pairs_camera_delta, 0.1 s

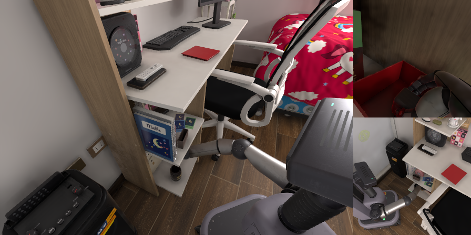R -17 206 1054, -48 49 73, 33 -67 67, 29, tips 14 17 105, 18 59 105, 4 58 105, -11 55 103. Camera 903, -3 -74 -67

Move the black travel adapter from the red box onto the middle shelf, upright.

position x=-1 y=-16 z=-14 rotation rx=+4.9 ry=-1.3 rz=+1.1 grip=-15 thumb thumb_x=+1 thumb_y=+24 thumb_z=-7 index index_x=+0 index_y=-14 index_z=-4 middle middle_x=+0 middle_y=-7 middle_z=-2 ring ring_x=+0 ring_y=-5 ring_z=-1
